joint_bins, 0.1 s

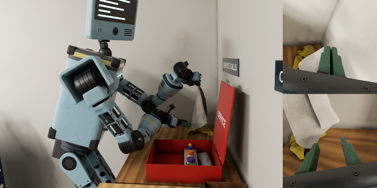R joints 46 -4 -64 89 -36 -60 63, 520 126 882, 91 25 -32, 26 -96 -2, 45. L joints 68 -10 -27 93 -49 -110 54, 605 177 1112, 59 65 -48, 79 -60 14, 2. Torso joints 461. Base. Camera 285 -1179 1285, -2 99 -16, 100 1 -6

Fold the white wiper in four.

128 125 129 124 122 126 131 104 129 126 126 123 125 127 132 8 128 128 128 128
